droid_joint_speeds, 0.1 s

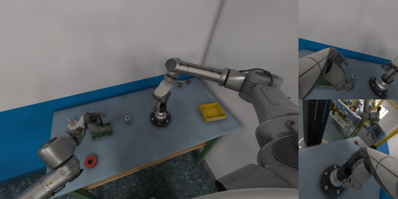R joints 47 55 -53 92 106 -75 -77, 577 -263 124, 0 -2 -100, -37 93 -1, 46, tips 13 18 134, 26 80 135, 7 80 136, -11 46 60. L joints 18 42 -56 125 -4 -45 114, 531 40 191, 15 -79 -59, -98 -18 -1, 37, tips 13 -14 134, 16 -88 135, 7 -47 80, -11 -43 71. Torso joints 861. Base. Head -20 48. Camera 130 -28 738, 63 -23 -75, -34 -94 0

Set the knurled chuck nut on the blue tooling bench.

[-0.26, 0.39, -0.15, 0.65, -0.64, 1.23, 1.90, 0.70, 0.000, 0.000, 0.000, 0.000, 0.000, 0.000, 0.000, 0.000, 0.000, 0.000, 0.000, 0.000, 0.00, 0.00, 0.00, -0.01, 0.00, 0.01, 0.00, 0.64, 0.000, 0.000, 0.000, 0.000, 0.000, 0.000, 0.000, 0.000, 0.000, 0.000, 0.000, 0.000, 0.002, 0.000, 0.000, 0.00, 0.00, 0.00]
